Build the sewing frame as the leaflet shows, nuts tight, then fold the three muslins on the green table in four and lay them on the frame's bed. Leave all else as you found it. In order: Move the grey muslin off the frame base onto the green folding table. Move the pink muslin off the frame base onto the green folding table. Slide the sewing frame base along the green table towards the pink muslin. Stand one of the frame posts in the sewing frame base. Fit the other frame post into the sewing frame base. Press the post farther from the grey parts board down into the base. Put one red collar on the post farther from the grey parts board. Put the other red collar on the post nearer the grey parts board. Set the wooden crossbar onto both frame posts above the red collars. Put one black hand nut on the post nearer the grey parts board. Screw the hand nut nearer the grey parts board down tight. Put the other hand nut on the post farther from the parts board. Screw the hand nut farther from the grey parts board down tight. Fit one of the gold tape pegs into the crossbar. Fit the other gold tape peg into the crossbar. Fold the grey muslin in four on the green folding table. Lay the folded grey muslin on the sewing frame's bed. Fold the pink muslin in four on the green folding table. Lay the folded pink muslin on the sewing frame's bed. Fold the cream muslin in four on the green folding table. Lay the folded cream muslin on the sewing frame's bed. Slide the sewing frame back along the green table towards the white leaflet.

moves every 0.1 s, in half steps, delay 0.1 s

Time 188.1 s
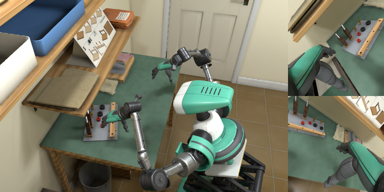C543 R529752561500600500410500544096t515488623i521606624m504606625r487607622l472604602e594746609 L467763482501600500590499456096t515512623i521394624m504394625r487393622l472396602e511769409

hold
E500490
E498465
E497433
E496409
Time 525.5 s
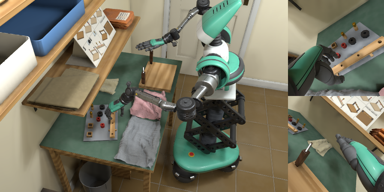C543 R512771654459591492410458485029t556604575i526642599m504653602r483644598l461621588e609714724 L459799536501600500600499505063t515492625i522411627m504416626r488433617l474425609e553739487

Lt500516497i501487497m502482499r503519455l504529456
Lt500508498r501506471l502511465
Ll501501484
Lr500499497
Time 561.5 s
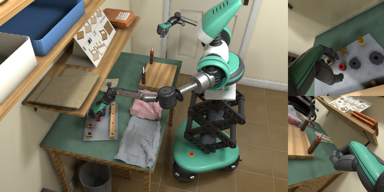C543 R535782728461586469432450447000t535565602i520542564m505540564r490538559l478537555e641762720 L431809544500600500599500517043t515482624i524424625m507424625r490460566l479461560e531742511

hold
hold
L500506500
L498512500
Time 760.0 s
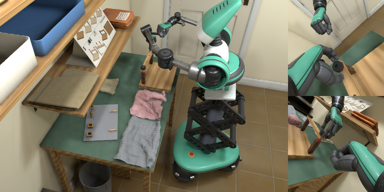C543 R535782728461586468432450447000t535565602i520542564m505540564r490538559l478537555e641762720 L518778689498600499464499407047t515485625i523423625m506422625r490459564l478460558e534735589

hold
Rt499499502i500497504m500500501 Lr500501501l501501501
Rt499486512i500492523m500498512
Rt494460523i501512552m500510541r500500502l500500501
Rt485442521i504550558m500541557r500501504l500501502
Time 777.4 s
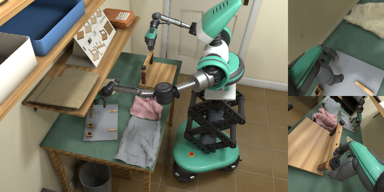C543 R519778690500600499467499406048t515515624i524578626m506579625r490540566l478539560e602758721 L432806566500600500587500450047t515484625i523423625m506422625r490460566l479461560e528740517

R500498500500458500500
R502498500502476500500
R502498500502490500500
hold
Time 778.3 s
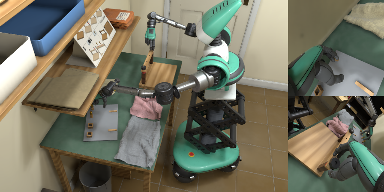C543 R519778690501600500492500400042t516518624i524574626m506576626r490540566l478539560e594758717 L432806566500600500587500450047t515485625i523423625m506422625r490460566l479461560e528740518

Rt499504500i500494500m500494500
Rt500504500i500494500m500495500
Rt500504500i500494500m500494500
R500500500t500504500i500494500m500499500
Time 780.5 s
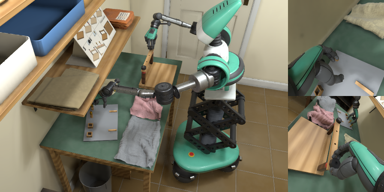C543 R518778690500600499450500413028t514524624i524566626m506569626r490541557l478541551e604758721 L432806565500600500587500450047t515484625i523423625m506422625r490460566l479461560e528740517

R500500502500542500500
R501500504500542500500
R503500504500542500500
R503500504500542500500
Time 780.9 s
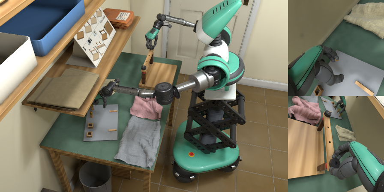C543 R518778690500600499427500432028t516525624i524566626m506569626r490543556l478542551e611756724 L432806565500600500587500450047t515484625i523423625m506422625r490460566l479461560e528740517

R501500504500542500500
R501500504500542500500
R501502504500542500500
R501502504500542500500
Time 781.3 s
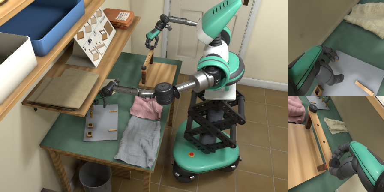C543 R518778689500600499410500456028t516525624i524566626m506569626r490543556l478542551e616753725 L432806565500600500587500450047t515485625i523423625m506422625r490460566l479461560e528740517

R501500504500542500500e511484504
R503500504500542500500t499510498
R501500504500542500500
R501502504500542500500
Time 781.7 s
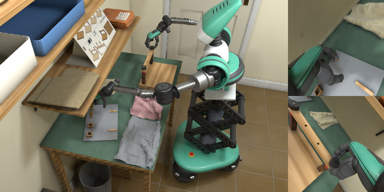C543 R518778689499600499401499483028t516525624i524566626m506569626r490543556l478542551e618751726 L432806565500600500587500450047t515484625i523423625m506422625r490460566l479461560e528740518

R501502504502542500500
R501502504502542500500
R501502504500544498500
R503502504500544498500
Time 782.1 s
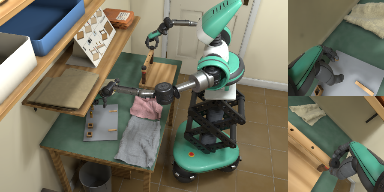C543 R518778689499600499401499513028t516525624i524566626m506569626r490543556l478542551e616752725 L432806565500600500587500450047t515484625i523423625m506422625r490460566l479461560e528740518

R503502504500542498500
R501502504502542500500
R501502504502542500500
R501502504500542498500
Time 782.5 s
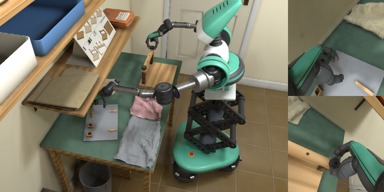C543 R518778689499600500409499541028t516524625i524566626m506569626r490543556l478542551e611755724 L432806565500600500587500450047t515484625i523423625m506422625r490460566l479461560e528740518

R501502504500542498500
R501502504500542498500
R503502504502542500500
R503502504502540500500
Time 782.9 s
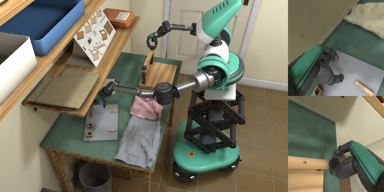C543 R518778690499600499425500566028t516524625i524566626m506569626r490543556l478542551e604759721 L432806565500600500587500450047t515484625i523423625m506422625r490460566l479461560e528740518

R503502504502526498500
hold
hold
R502502502500502500500t499508498i500496499m500495498
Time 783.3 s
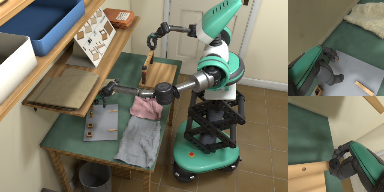C543 R518778690499600500435499576028t516524625i524565626m506568626r490543556l478542551e598761718 L432806565500600500587500450047t515484625i523423625m506422625r490460566l479461560e528740518

Rt500503500i500499500m500498500
Rt500499500i500501500m500501500
Ri500502500m500502500
R500502502t500499500i500502500m500502500
Rt500498500i500503500m500503500
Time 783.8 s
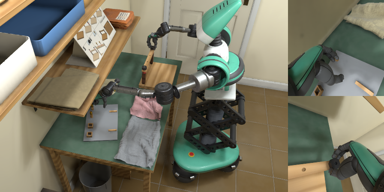C543 R518778690499600500436499577031t516522625i524567626m506569626r490543556l478542551e598761718 L432806566500600500587500450047t515484625i523423625m506422625r490460566l479461560e528740518

Rt500495500i499507500m500505500r500499501l500499501
Rt500491500i499511500m500509500r500499502l500500503
Rt500494500m500507500r500498506l500499504
Rt500497500r500499504l501497504
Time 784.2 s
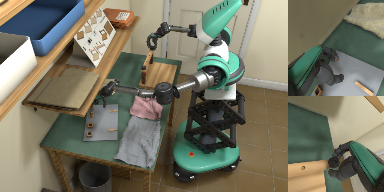C543 R518778690499600500436499577042t516517625i524574626m507575626r490542557l478541552e598761718 L432806566500600500587500450047t515484625i523423625m506422625r490460566l479461560e528740518

Rr500497504l501498505
Rt500501500r500498503l500500503
Rr500499503l500501503
Rl500500502
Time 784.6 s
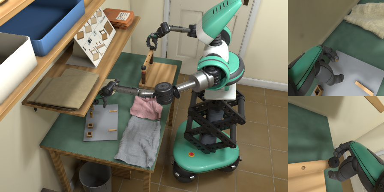C543 R518778690499600500436499577050t515514625i523579626m507579626r490539562l478539558e598761718 L432806566500600500587500450047t515484625i523423625m506422625r490460566l479461560e528740518

Rr500500502
Rr500501502
Rl501500500
R500498500500496500500
R502498500500482500500
R502498500500466500500
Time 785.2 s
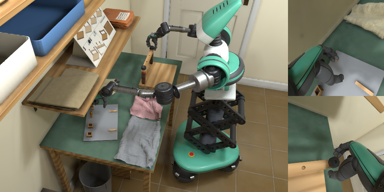C543 R518778690499600500435499576049t515515625i523579626m507579626r490540566l479539559e598761718 L432806566500600500587500450047t515484625i523423625m506422625r490460566l479461560e528740518

R502498500500454500500
R502498502500446500500e552472524
R502498502500438502500
R500498500500432502500
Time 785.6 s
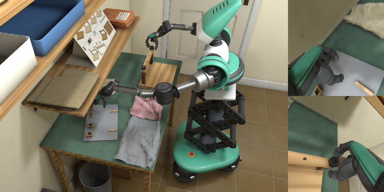C543 R518778690500600500416500554049t515515625i523579626m507579626r490540566l479539559e606758722 L432806566500600500587500450047t515484625i523423625m506422625r490460566l479461560e528740518

R500498500500428500500
R500498500498424500500
R502500502498422502500
R502500502498420502500
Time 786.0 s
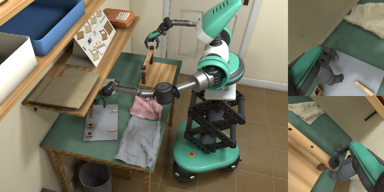C543 R518778690500600500400500506049t515515625i523579626m507579626r490540566l479539559e616752725 L432806566500600500587500450047t515484625i523423625m506422625r490460566l479461560e528740518

R500498502500420502500
R498498500500418500500
R498500500500420500500
R500500500500422502500
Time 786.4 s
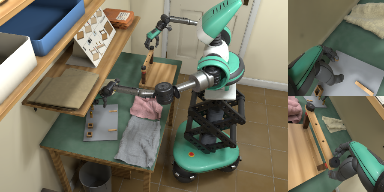C543 R519778690500600500413500450049t515515625i523579626m507579626r490540566l479539559e616752725 L432805566500600500587500450047t515485625i523423625m506422625r490460566l479461560e528740518

R502500500500424502500
R502500500502428500500
R500500500502434500500
R500500500502440500500
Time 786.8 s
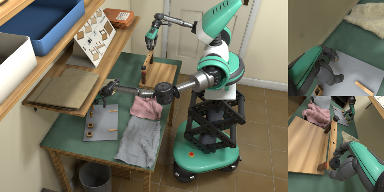C543 R519778690500600499451499413049t515515625i523579626m507579626r490540566l479539559e605757722 L432805566500600500587500450047t515484625i523423625m506422625r490460566l479461560e528740518

R500498500500448500500
R500498500500458500500
R500498500500474500500
hold
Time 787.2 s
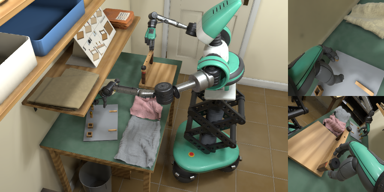C543 R519778690501600499487499401049t515515625i523579626m507579626r490540566l479539559e595758718 L432806566500600500587500450047t515484625i523423625m506422625r490460566l479461560e528740518

hold
Rt500503500i500497500m500496500
Rt500506500i500495500m500494500
Ri500494500
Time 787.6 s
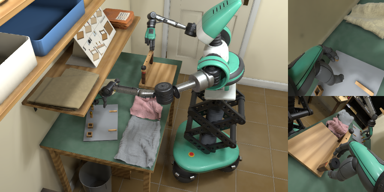C543 R519778690501600499492499400048t515515625i523578626m507579626r490540566l479539559e594758717 L432806566500600500587500450047t515484625i523423625m506422625r490460566l479461560e528740518

Rt499505500i500494500m500494500
Rt499505500i500494500m500494500
Rt500505500i500494500m500494500
Rt500506500i500494500m500494500
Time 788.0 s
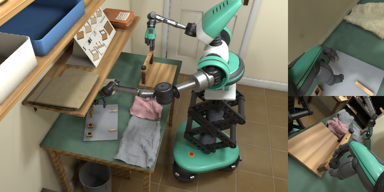C543 R519778690501600499491499400034t515522625i523571626m506571626r490540566l479539559e594758718 L432806566500600500587500450047t515484625i523423625m506422625r490460566l479461560e528740518

Rt500500499i500494499m500499499
Rt500504499i500498500m500497499
Rt501509498i500497499m500495498r500500499l500500499
Rt501511498m500494498r500500497l500500497
hold
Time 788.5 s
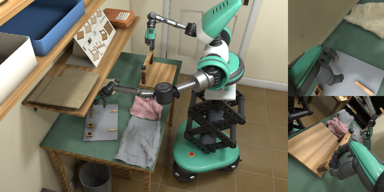C543 R519778690501600499491499400030t515523625i524567626m507569626r490540566l479539559e594758717 L432806565500600500587500450047t515484625i523423625m506422625r490460566l479461560e528740518

Rt500509498i499497499r500500497
Rr500500497l500500498
Rl501501498
R502500500500504500500r500500497l501501498
R502500500500516500500l500501498
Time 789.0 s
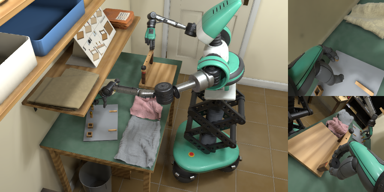C543 R519778690501600499491499400029t515524624i523567625m507569626r490540561l479540555e594758718 L432806566500600500587500450047t515484625i523423625m506422625r490460566l479461560e528740518

R500500500500532500500
R500500502500540500500r500501498l500501498e539494518
R500500502500540500500
R500500500500540500500
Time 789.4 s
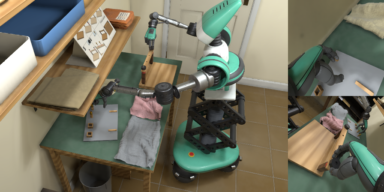C543 R519778690501600499473499404029t514524624i523567625m507569626r490540559l479541553e599758720 L432806566500600500587500450047t515485625i523423625m506422625r490460566l479461560e528740518

R500500500500542500500t503509498i500495499m499492498r499501499
R502500502500542500500t503511498l500500499
R502500502500542500500i499495499r499501499
R500500502500542500500r500501499
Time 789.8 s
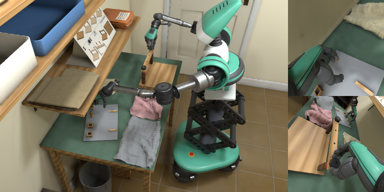C543 R519778690501600499446500416028t515524624i524567625m506570626r490542557l479542552e606757722 L432806565500600500587500450047t515484625i523423625m506422625r490460566l479461560e528740517

R500500502500540500500r500501499
R500500502500540500500t501510498r500501499
R500500502500542500500
R502500502500542500500
